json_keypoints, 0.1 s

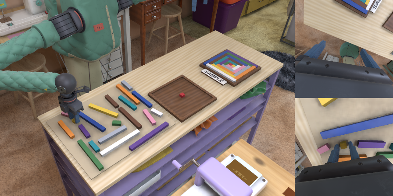R 546 -579 30, 0 0 -100, 100 1 0, 30. L 629 301 292, 0 0 -100, 0 -100 0, 110. Camera 1384 -1063 983, -47 57 -67, 77 64 0
{"right": {"points": [546.5, -579.6, 149.9, 521.0, -579.6, 30.1, 570.9, -578.9, 29.9]}, "left": {"points": [629.2, 301.2, 411.6, 629.3, 236.2, 291.7, 629.2, 366.2, 291.6]}}

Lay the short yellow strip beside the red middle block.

{"right": {"points": [546.8, -580.0, 149.3, 529.0, -579.8, 29.3, 563.9, -579.3, 29.2]}, "left": {"points": [629.2, 300.9, 411.7, 629.4, 235.9, 291.7, 629.2, 365.9, 291.7]}}
